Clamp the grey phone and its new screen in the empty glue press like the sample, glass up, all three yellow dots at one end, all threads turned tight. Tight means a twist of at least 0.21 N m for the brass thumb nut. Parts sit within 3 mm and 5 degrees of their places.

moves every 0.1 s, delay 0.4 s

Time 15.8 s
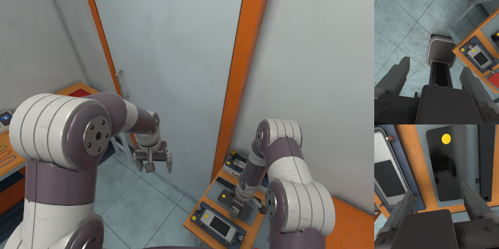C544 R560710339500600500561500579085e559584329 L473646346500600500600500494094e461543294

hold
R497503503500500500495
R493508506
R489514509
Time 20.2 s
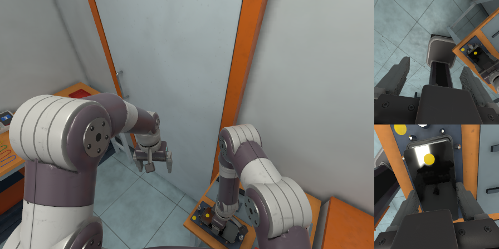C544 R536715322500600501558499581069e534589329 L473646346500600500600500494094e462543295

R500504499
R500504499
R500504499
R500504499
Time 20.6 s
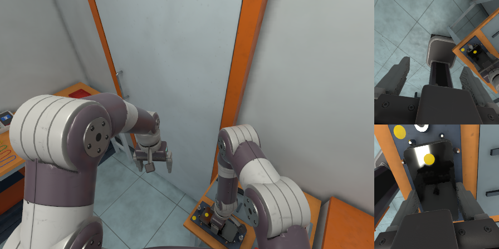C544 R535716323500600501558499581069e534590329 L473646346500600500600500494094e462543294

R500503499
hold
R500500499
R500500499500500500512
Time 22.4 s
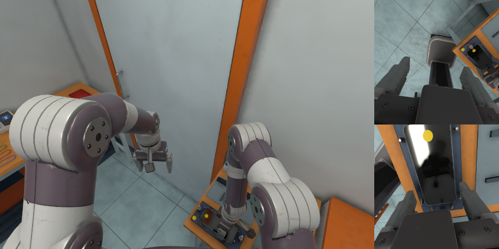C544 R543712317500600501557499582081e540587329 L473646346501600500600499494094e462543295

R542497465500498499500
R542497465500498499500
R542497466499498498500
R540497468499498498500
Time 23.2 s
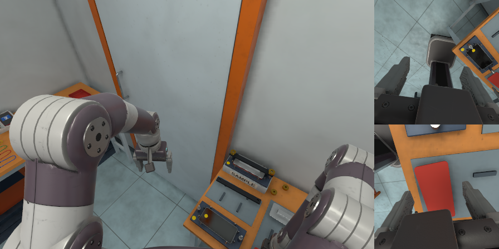C544 R578710289500600501552499585091e594589310 L473646346500600500600499494094e461543295

hold
hold
hold
R500499499
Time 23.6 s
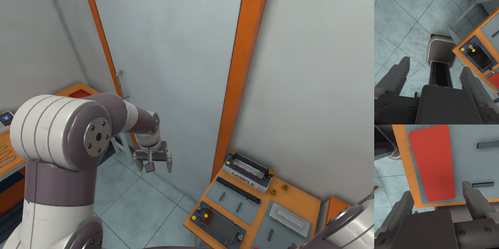C543 R589709281500600500551500586091e608587292 L473646346500600500600500494094e461543295

hold
R497501501
R493505503
R490512506501500500500
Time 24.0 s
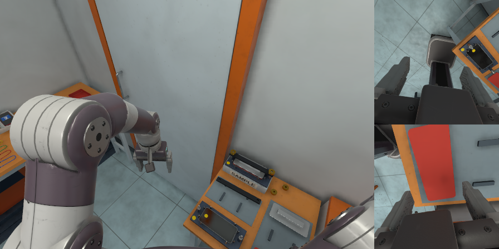C544 R589709281500600500551500586091e609587291 L473646346500600500600500494094e461543295

R487518509
R488520508
R492518505
R496514501
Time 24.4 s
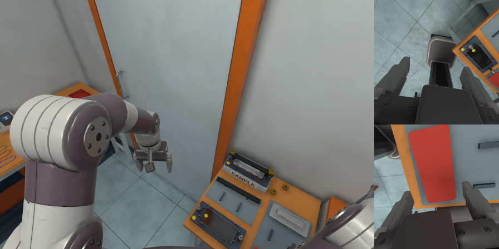C543 R588711282501600500551500586091e608588293 L473646346500600500600500494094e461543295

R498510499
R499506499
hold
R499500499
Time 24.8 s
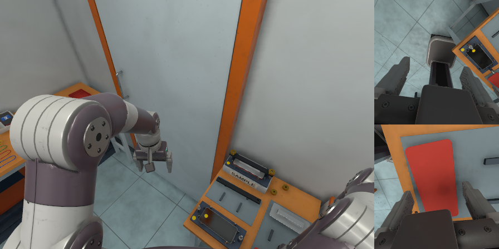C544 R584719285500600500551500586091e606598300 L473646346500600500600500494094e461543295

R499499499500500500475
R499499499
hold
hold
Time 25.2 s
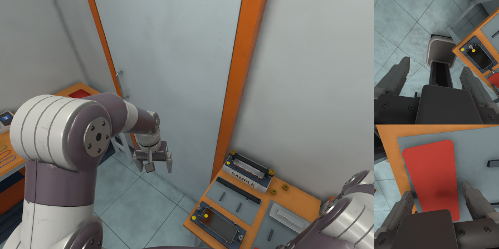C543 R584722285500600501551499586091e606602301 L473646346500600500600500494094e461543295

hold
R499499499500500500492
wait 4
R498500499
hold
hold
hold
R499491499
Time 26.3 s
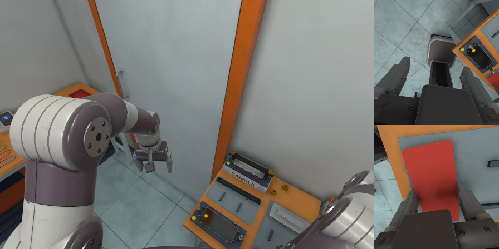C544 R584722285500600500551499586072e607602301 L473646346500600500600500494094e461543295

R499481499
R500469500
R499460501
R495454503
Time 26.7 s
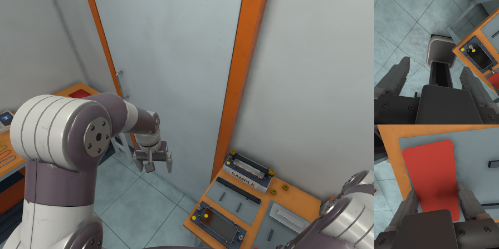C544 R583721285500600501551499586072e606602301 L473646346500600500600500494094e461543295

R489455508
R477468517500501500500e455463519
R466483526500502500500e441479530 Le500499500
R459493531500502500500
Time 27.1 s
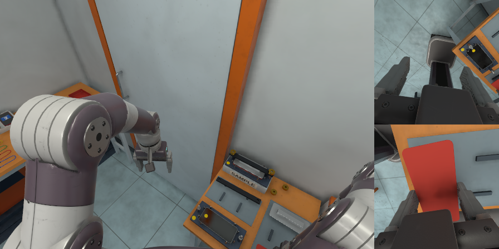C543 R583707285501600501551499586072e604589300 L473646346500600500600500494094e461543295

R457497533500502501500
R457500533501503501500
R457500533
R457500533501502502500
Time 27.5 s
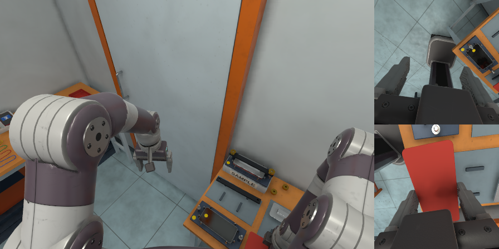C543 R572696294502600500553499585072e585573307 L473646346500600500600500495094e461543295

R458500533500503502500
R460500532
R463502529501502501500
R473510521
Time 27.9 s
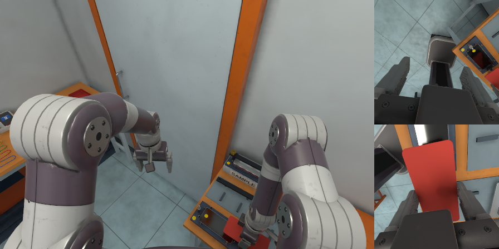C544 R554696307502600500555499583072e557571317 L473646346500600500600500494094e462543295

R484520512
R493531505
R499537501
R501532499
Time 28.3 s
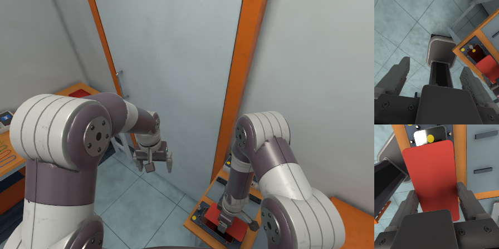C544 R538697320501600500558499581072e540570319 L473646346500600500600500494094e462543295

R500522499
R500511498
R500503498
hold
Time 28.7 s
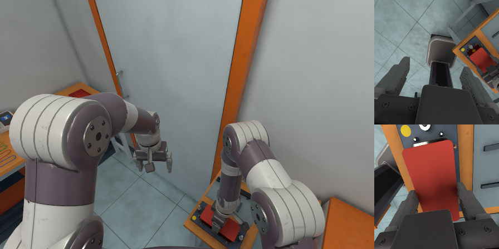C544 R535710322500600500558500581072e535582324 L473646346500600500600500494094e462543295

hold
hold
hold
hold
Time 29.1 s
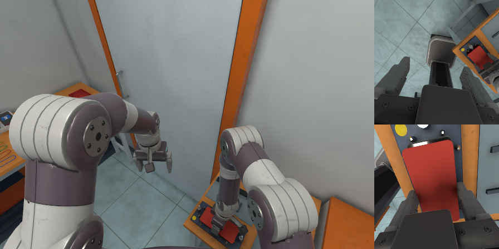C544 R535714322500600501558499581072e535589327 L473646346500600500600500494094e462543295

R501499499
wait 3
R499500500
R498500502
R498501503
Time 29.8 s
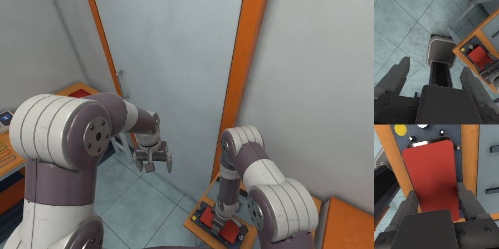C544 R536714322500600501558499581072e535589327 L473646346500600500600500494094e462543295

R499502502
R499503500
R500504500
R500504499
R500504499
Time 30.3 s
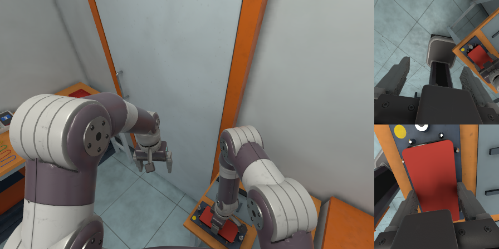C544 R535715323500600501558499581072e534589327 L473646346500600500600500494094e462543295

R500503499
R500503499
hold
hold
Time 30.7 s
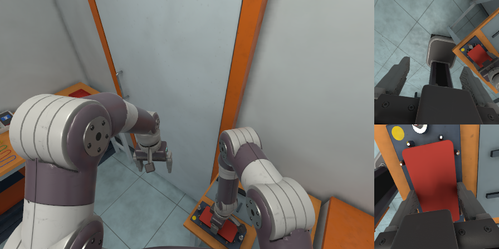C544 R535717324500600501558499581072e534591327 L473646346500600500600500494094e462543295

R500499499500501500512
hold
R500500499500500500500
hold
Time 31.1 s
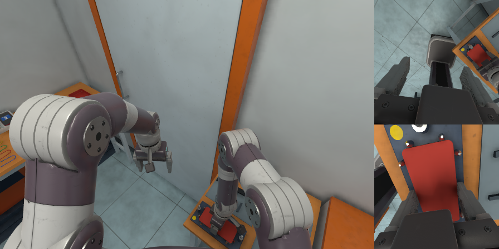C544 R535718324500600501558499581072e534593328 L473646346500600500600500494094e462543295

hold
hold
R501491500
R502481500
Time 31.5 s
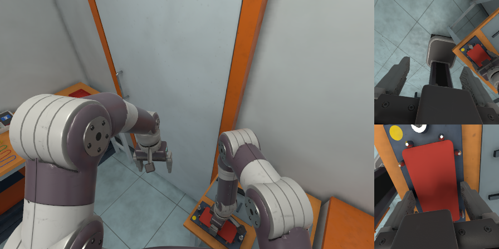C544 R535718324500600501559499581084e534593328 L473646346500600500600500494094e462543295

R509471500
R518466499500500500460
R533472499500500500460
R545483499499500500473
R553494499
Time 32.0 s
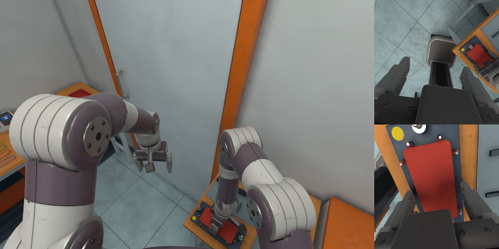C544 R535715324500600501559499581084e535589327 L473646346500600500600500494094e462543295

R554500500500500499500
R554502500
R554502499
R554503499
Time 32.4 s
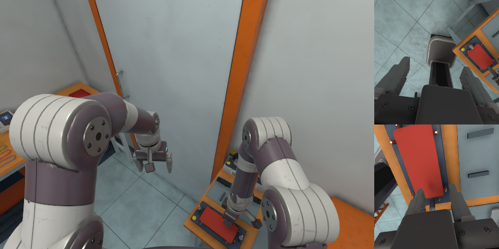C544 R551703324499600500559500581040e555577324 L473646346501600500600499494094e462543295

R553503499
R553503499e544505492 Le500501501
R553503500e541506491
R553504500
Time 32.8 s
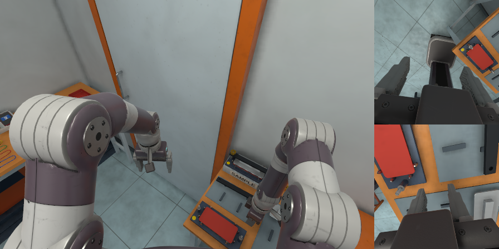C544 R571704324500600500559500581040e571578321 L473646346501600500600499494094e462543295

R554503500
R551502499
R546501498
R535501498
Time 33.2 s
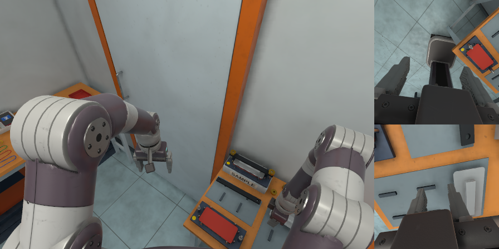C544 R594706324500600500559500581040e589581316 L473647346501600500600499494094e461544295

R524501499
R512500500
hold
R500499499
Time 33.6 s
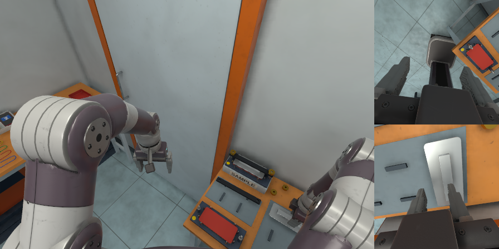C544 R617707325500600501559500581040e602585309 L473647346500600500600500494094e461544295

hold
hold
hold
R498499499
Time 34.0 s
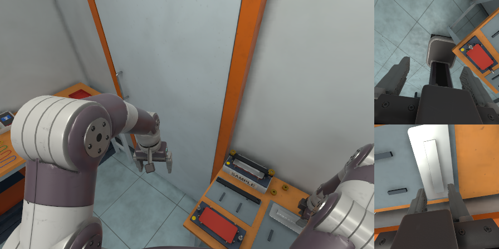C544 R622707325500600500559500581040e604586308 L473647346500600500600500494094e461544295

hold
hold
hold
R495502503
R491507506
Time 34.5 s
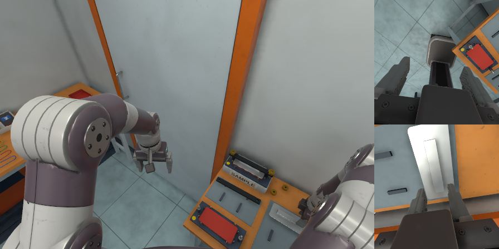C544 R622708325500600500559499581040e604586308 L473647346500600500600500494094e461544295

R488513509
R487517510
R489518508
R494516504
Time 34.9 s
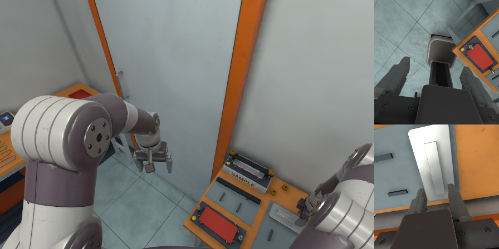C543 R620709326500600500559499581040e603586309 L473647346500600500600500494094e461544295

R497512500
R499508498
R499504499
hold
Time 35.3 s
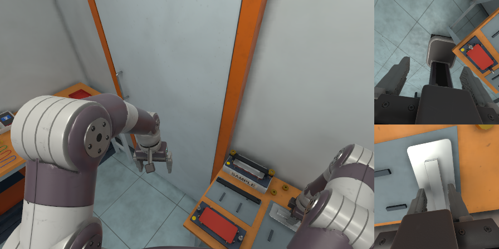C544 R616716329500600500559500581040e602593313 L473647346500600500600500494094e461544295

hold
R500498499500499500473
hold
hold
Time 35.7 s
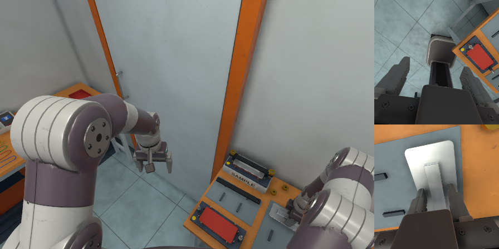C544 R616720330500600500559500581040e602597314 L473647346500600500600500494094e461544295

hold
hold
hold
R499491499
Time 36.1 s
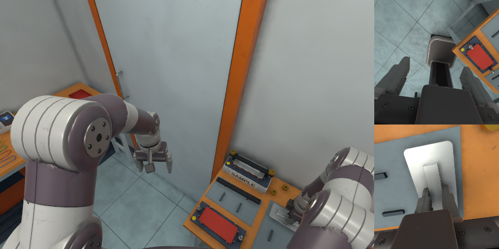C544 R616719330500600500558500581022e602597314 L473647346500600500600500494094e461544295

R498481500
R497467500
R493457499
R482455498
R470459497
R457471496
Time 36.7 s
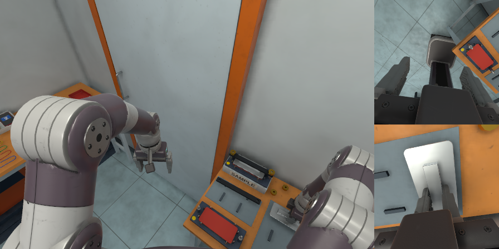C544 R615715329500600500558500581022e600590313 L473647346500600500600500494094e461544294

R449484495
R445493495
R445497495
R444499494
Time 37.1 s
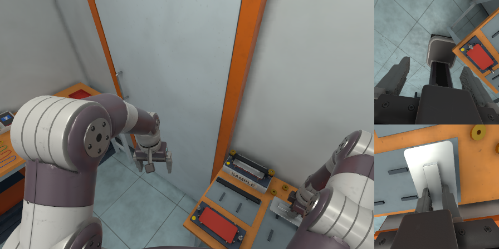C544 R607697329501600501558499581022e591574311 L473647346500600500600500494094e461544295

R444499494
R445498494
R445498494
R444498495
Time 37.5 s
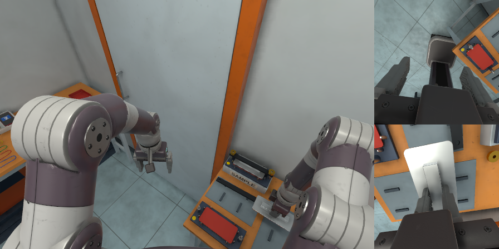C544 R587695327501600500558499581022e580571314 L473647346500600500600500494094e461544295

R444498495
R447498495
R452500495
R463507496
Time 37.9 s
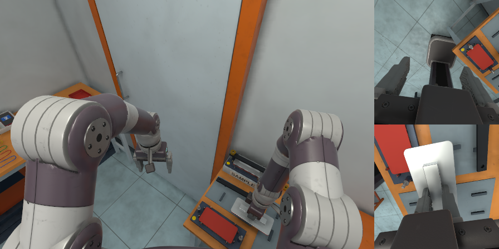C544 R564695325501600501558499581022e563570319 L473647346500600500600500494094e462544295

R475516497
R488527498
R496535498
R500532498
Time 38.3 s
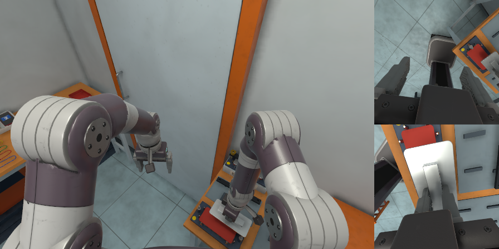C544 R542696323501600500558499581022e543570319 L473647346500600500600500494094e462544295

R500522498
R500510498
R500502499
hold
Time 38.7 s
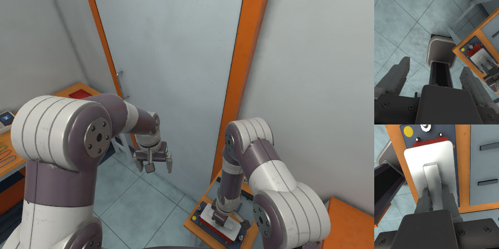C544 R535707323500600500558500581022e535581324 L473647346500600500600500494094e462544295

hold
hold
hold
hold
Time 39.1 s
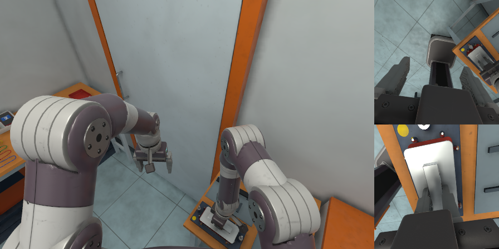C544 R535713322500600500558500581022e535587326 L473647346500600500600500494094e462544294

R501498499
hold
hold
R500499499
hold
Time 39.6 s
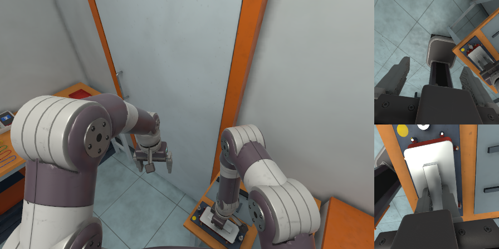C544 R535713323500600500558500581022e535587326 L473647346500600500600500494094e462544295

R499499500500501500500
R498499501
R498501502
R499502501
R499503500
R499503500
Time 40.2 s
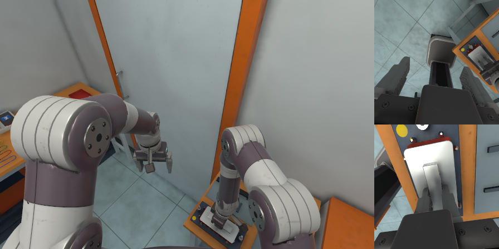C544 R535713323500600500559500581022e535587326 L473647346500600500600500494094e462544295

R500503499
R500502499
R500501499
hold
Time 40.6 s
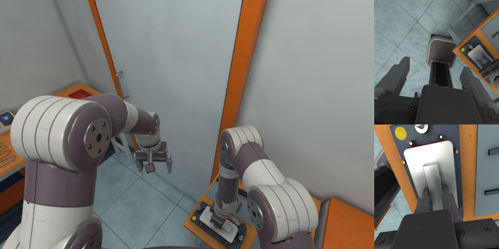C544 R535715324500600500559500581022e534589326 L473647346500600500600500494094e462544295

R500499499500500500511
hold
hold
hold
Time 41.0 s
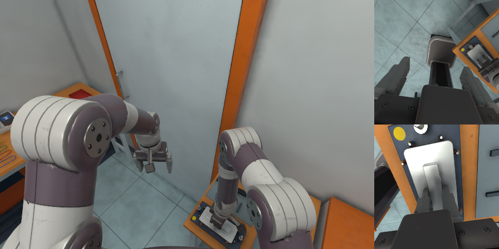C544 R535716324500600500559500581022e534590327 L473647346500600500600500494094e462544295

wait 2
R500492499
R500484500
R502476501
R506473504500500500509
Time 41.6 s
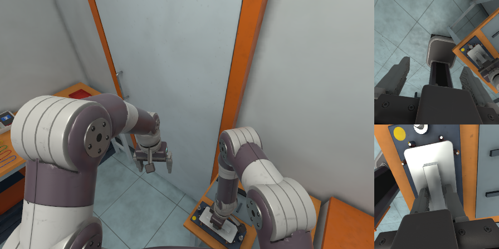C544 R535716324500600500559500581033e534590327 L473647346500600500600500494094e462544295

R515480510
R525490518
R534498524500499500500
R538502527
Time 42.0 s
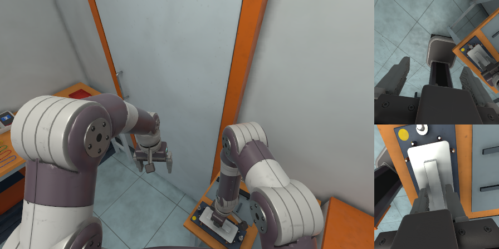C544 R536707325500600500559500581041e536581324 L473647346500600500600499494094e462544295

R539502528500499500500
R540502528500499500500
R540502528500499500500
R540503528
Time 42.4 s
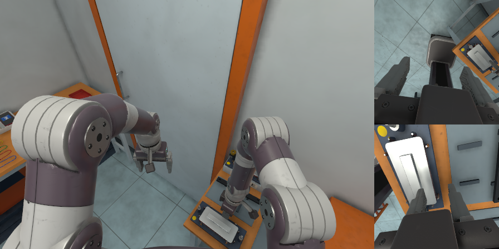C544 R547705333500600500558500581042e546579325 L473647346501600500600499494094e462544295

R537503526501499499500
R532502523
R524501516500499499500
R516501511
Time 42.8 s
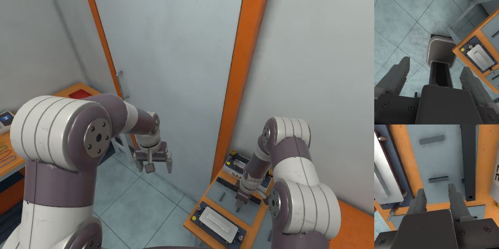C544 R563706345499600500557501582042e560582327 L473647346501600500600499494094e462544295

R508500505
hold
hold
hold
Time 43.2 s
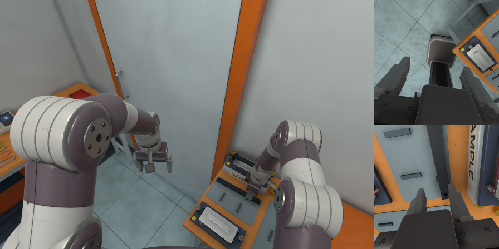C544 R576707354500600499556501583042e568586328 L473647346500600500600500494094e461544294

hold
hold
R499499499
hold
